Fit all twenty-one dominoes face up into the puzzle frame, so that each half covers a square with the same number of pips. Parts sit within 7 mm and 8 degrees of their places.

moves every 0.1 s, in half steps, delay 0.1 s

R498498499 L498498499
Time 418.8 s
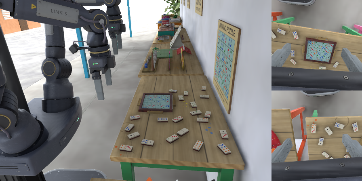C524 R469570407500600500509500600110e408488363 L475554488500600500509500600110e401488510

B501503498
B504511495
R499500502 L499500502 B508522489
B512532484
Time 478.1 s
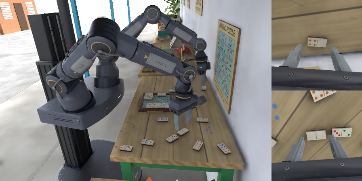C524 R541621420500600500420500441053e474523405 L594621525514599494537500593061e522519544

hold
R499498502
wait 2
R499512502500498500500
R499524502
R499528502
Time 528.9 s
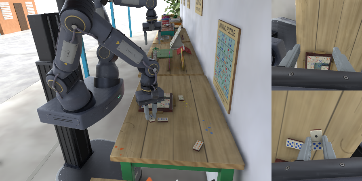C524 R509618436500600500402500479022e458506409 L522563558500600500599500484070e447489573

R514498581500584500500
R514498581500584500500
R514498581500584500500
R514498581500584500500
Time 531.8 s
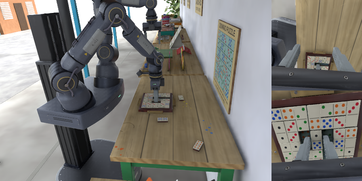C524 R519626492500600500516500599029e476509461 L523563559500600500599500484070e447489573

hold
R498498499
R498488499
R498478499
R502470488500502500500
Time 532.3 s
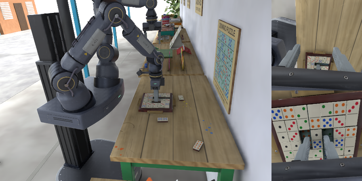C524 R519624491500600500516500599029e476509461 L523563559500600500599500484070e447489573

R507464472500504500532
R517474444500508500500
R521488422500510500500
R529498403500514500500
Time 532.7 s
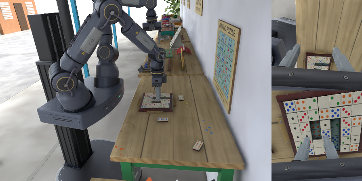C524 R523619481500600500521500598041e474506453 L523563559500600500599500484070e447489573

R535498390498516499500
R537500384498516499500
R536498385500516500500
R536498382500516500500
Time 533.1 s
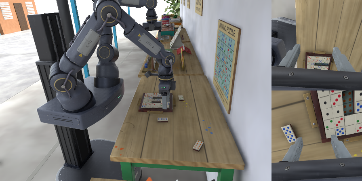C524 R531619456500600500533500594061e476507441 L523563559500600500599500484070e447489573

R534498384500516500500
R536500382500516500500
R536500385498516499500
R536498385498516499500
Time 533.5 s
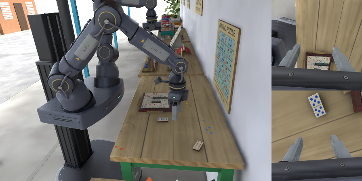C524 R539619431499600500544500590061e478512429 L523563558500600500599500484070e447489573

R536498388501514498500
R534500394500514500500
R531500401498514499500
R524504422498512499500
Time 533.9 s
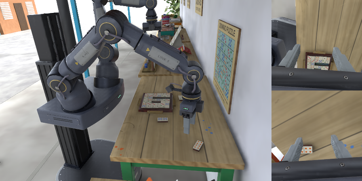C524 R546619410499600500553500585061e480518422 L523563558500600500599500484070e447489573

R518508440500508500500
R511510460500504500500
R506508474498504499500
R502502488
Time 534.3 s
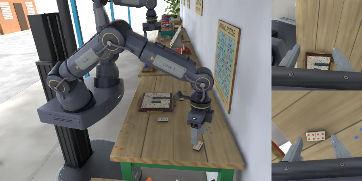C524 R550621398500600500558500582061e483526416 L522563558500600500599500484070e447489573

hold
hold
hold
R499510502
R499522502
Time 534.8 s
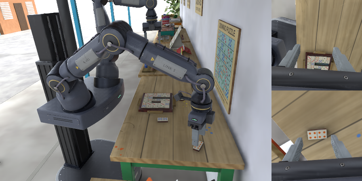C524 R550621398500600500558500582061e483526416 L522563558500600500599500484070e447489573

R499528502
R499524502
R497518500
R497512500500500500460
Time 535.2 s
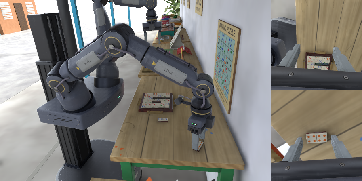C524 R550627398500600500558501582061e485529415 L522563558500600500599500484070e447489573

R500504500500500500460
R500500500501500498460
hold
hold
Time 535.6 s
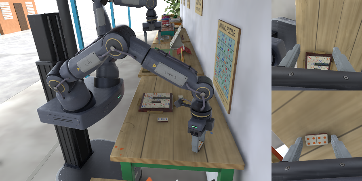C524 R550628398500600500558500582061e485530415 L523563558500600500599500484070e447489573

hold
R497498500500500500460
R497498500500500500490
R498496499500500500490
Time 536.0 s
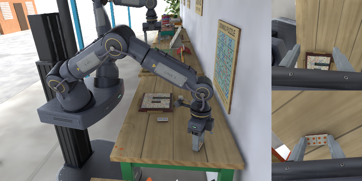C524 R550628398500600500558500582046e485530415 L522563558500600500599500484070e447489573

R500486500500500500490
R499474502500498500500
R496464512500492500500
R489460527500484500500
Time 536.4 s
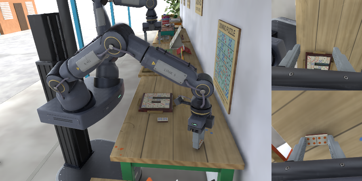C524 R550624399500600500556500583046e483527416 L522563558500600500599500484070e447489573

R480464551500468500500
R471470571500452500500
R464482592500440500500e475458516
R461492602500432500500
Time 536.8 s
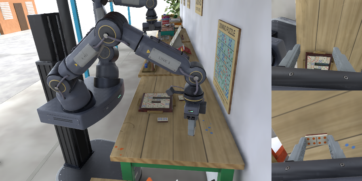C524 R544618413500600500526500597046e478517419 L522563558500600500599500484070e447489573

R459498608500428500500
R460498607500430500500
R460500607502430501500
R459500608502428501500
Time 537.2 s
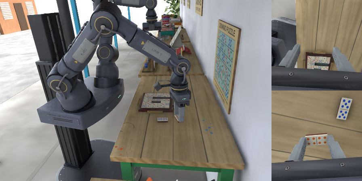C524 R537617434500600500479500598046e475512423 L522563558500600500599500484070e447489573

R460498607500428500500
R459498608500428500500
R459498608500430500500
R458500607502430501500
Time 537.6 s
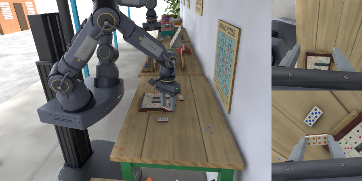C524 R528618460500600499427501568046e475509431 L522563558500600500599500484070e447489573

R461504600502434501500
R467510589500440500500
R470514576500450500500
R476514558503462500500
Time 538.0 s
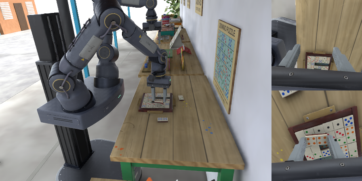C524 R520620480500600499404500529046e478510439 L523563559500600500599500484070e447489573

R486512537503476500500
R490508522500484500500
R494504511
hold
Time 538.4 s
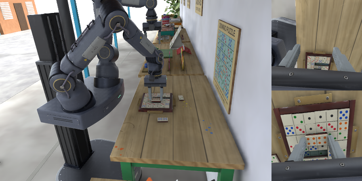C524 R518622486500600500401500516046e480511442 L523563559500600500599500484070e447489573

hold
hold
R500498497501500498500
hold
R498502499
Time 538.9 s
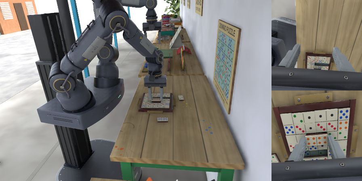C524 R519622486500600500401500516046e480511442 L523563559500600500599500484070e447489573

R497506500
R497508500
R498510499
R498510499
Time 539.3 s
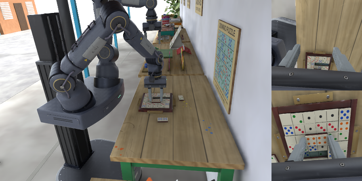C524 R518624486500600500401500516046e480512442 L523563559500600500599500484070e447489573

R498508499500500500510
R498504499500500500507
hold
hold
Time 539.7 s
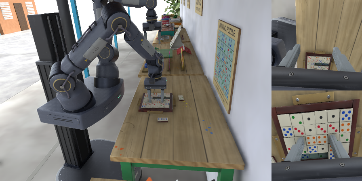C524 R519625486500600500401500516056e481513442 L523563559500600500599500484070e447489573

R498496499
R497488500
R498478499
R499472489
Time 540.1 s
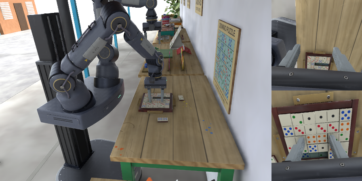C524 R519623486500600500401500516053e480512442 L523563559500600500599500484070e447489573

R500470474500500500508
R503480451500498500500
R505492430500496500500
R506498410500496500500
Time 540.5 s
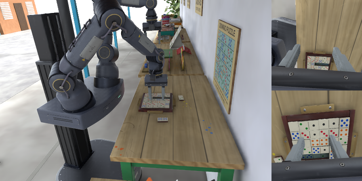C524 R519619478500600500401500515053e477510437 L522563559500600500599500484070e447489573

R508498401500496500500
R508500404500496500500
R507500411500496500500
R506504425500496500500
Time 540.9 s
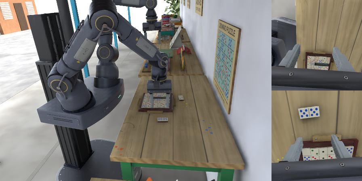C524 R521619456500600500401500512061e472509422 L523563558500600500599500484070e447489573

R504508441
R502510463
R500508477498498499500
hold
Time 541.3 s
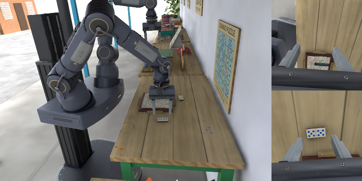C524 R522621447500600500401500511061e471510418 L522563558500600500599500484070e447489573

R498500496500500500500
hold
hold
R499510502
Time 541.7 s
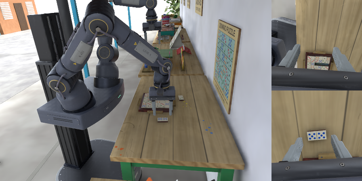C524 R522621446500600500401500510061e471511417 L522563558500600500599500484070e447489573

R499522502
R499528502
R497528500
R498520499
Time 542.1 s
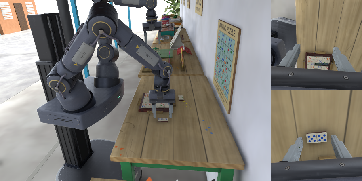C524 R522627446500600500401500510061e474514418 L523563558500600500599500484070e447489573

R498512499
hold
hold
R497498500500500500460
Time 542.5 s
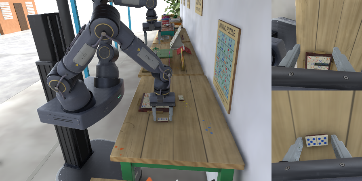C524 R522628446500600500401500510061e475514418 L522563558500600500599500484070e447489573

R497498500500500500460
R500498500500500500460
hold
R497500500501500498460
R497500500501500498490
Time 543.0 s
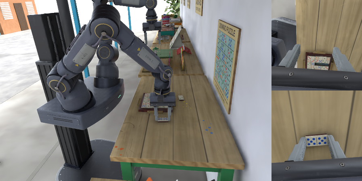C524 R523628446500600500401500510046e475514418 L523563558500600500599500484070e447489573

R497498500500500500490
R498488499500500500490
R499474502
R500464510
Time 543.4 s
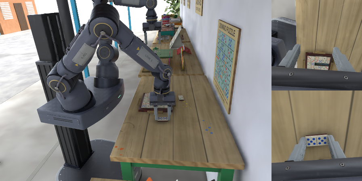C524 R522626446500600500401500510047e473513417 L523563558500600500599500484070e447489573

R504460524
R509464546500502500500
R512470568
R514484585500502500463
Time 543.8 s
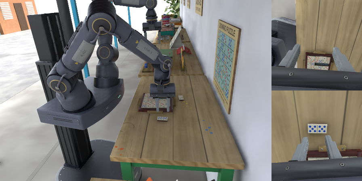C524 R524619453500600501401500511036e472511420 L522563558500600500599500484070e447489573

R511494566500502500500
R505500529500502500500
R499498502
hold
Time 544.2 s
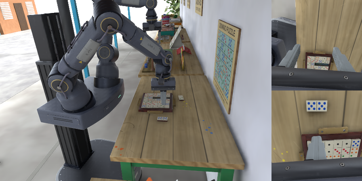C524 R526618464500600500401500512000e476511428 L523563559500600500599500484070e447489573

R498500499500500500540
R496502492500500500540
R493504479500502500540
R490506456500504500540
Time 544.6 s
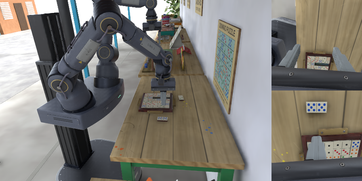C524 R526618463500600500401500512000e476511427 L523563559500600500599500484070e447489573

R485510439500506500540
R485510439500506500540
R486508450500506500531
R492504465
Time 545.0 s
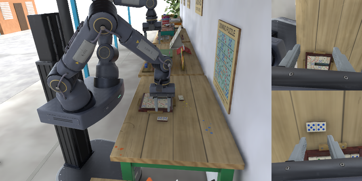C524 R523621450500600500402500517060e472510420 L522563558500600500599500484070e447489573

R495502481
R495502491
hold
R498498499
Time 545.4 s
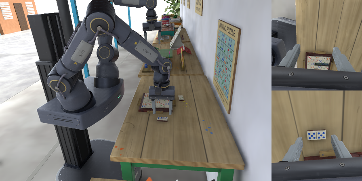C524 R522621448500600500402500518062e471510419 L522563558500600500599500484070e447489573

hold
R500500500
R499512502500504500500
R497522500500506500500
R497528500
R500526500
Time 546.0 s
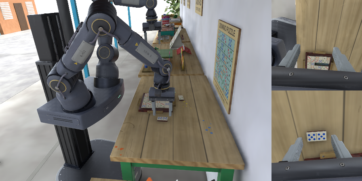C524 R522624448500600500402500520062e474512419 L523563558500600500599500484070e447489573

R500520500498502499500
R498510499500502497460
R497504500500500500460
R498500499500500500460
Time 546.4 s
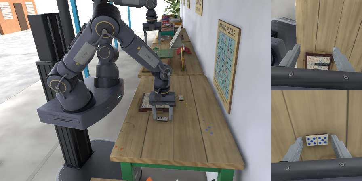C524 R522628448500600500402500521062e475513420 L523563558500600500599500484070e447489573

hold
R497498500500500500460
R497498500500500500490
R500498500500500500490
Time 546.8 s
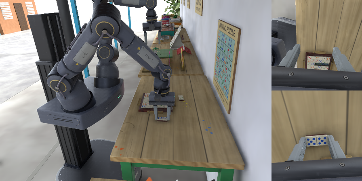C524 R522628448500600500402500521046e475514420 L522563558500600500599500484070e447489573

R498486499500500500490
R499474502
R500464513
R505462529
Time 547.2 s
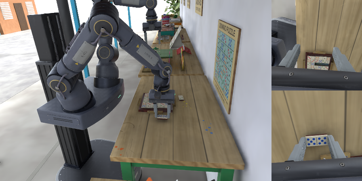C524 R523625448500600500402500521046e474512420 L522563558500600500599500484070e447489573

R509464559500498500500
R516470585500496500500
R522482607
R521496617501496498500
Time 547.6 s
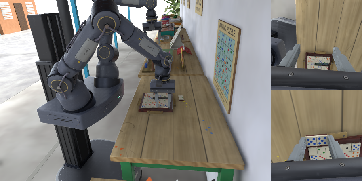C524 R526618465500600500402500519046e476511429 L522563558500600500599500484070e447489573

R520506619
R519512608500498500500
R516514585500498500500
R513514567
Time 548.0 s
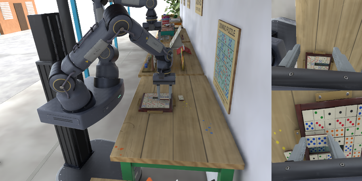C524 R530620487499600500402500517046e483515442 L523563559500600500599500484070e447489573

R506510543501498498500
R503506525
R501502511
hold
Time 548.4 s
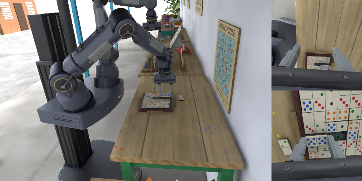C524 R532622496500600500401500516046e486519450 L523563559500600500599500484070e447489573

hold
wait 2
R498502499
R498506499
R498512499
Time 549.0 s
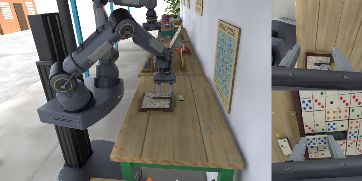C524 R532622496500600500401500516046e486519450 L523563559500600500599500484070e447489573

R498516499
R500514497
R501508498500500500510
R501504498500500500507
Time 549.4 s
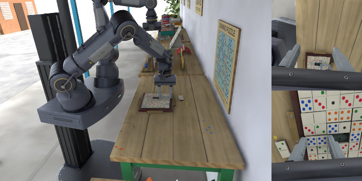C524 R532626495500600500401500516046e488521450 L523563559500600500599500484070e447489573

hold
hold
R498498499
R497488500
